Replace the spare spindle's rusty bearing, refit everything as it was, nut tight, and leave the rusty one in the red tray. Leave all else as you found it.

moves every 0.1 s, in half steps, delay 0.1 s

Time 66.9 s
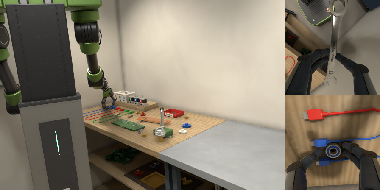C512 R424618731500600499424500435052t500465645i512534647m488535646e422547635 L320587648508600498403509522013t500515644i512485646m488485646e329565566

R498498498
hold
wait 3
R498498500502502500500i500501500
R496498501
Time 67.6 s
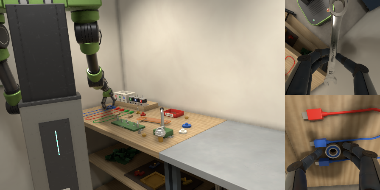C512 R424619731500600500424500435052t500465645i512534647m488535646e422547635 L320587648508600498403509522013t500515644i512485646m488485646e329565566

R496498501
hold
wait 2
Rt500504500i500495500m500495500
hold
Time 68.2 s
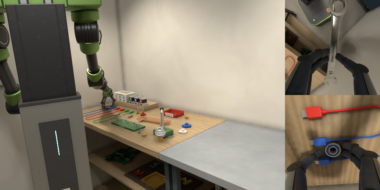C512 R423619732500600500424500435052t500465645i512535646m488535646e422546635 L320587648508600498403509522013t500515644i512485646m488485646e329565566

Rt500504500i500495500
Rt500504500i500495500m500496500
Rt500504500i500495500m500496500
Rt500504500i500495500m500496500
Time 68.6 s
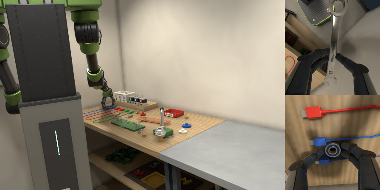C512 R423619732500600500424500435043t500470645i512530647m488530646e422546635 L320587648508600498403509522013t500515644i512485646m488485646e329565566

Rt500504500i500495500m500496500
Rt500504500i500495500m500496500
Rt500499500i500495500m500496500
Rt500502500i500498500m500499500
